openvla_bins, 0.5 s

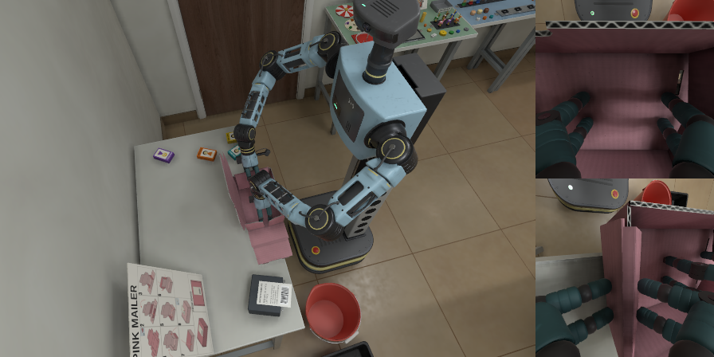R -65 1 1390, 12 82 57, 24 53 -81, 24, tips 18 -20 109, 19 20 109, -19 20 109, -19 -20 109. L -23 127 1332, 1 52 85, 26 82 -51, 85, tips 19 52 131, 19 -50 131, -19 -50 131, -19 51 131. Base. Camera 2016, -1 -53 -85

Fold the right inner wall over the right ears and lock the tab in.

128 134 137 179 115 135 81 128 124 129 128 134 129 128 132 129 128 124 129 128 128 128 128 128 128 199 128 127 128 128 128 128 128 126 128 128 128 128 128 128 128
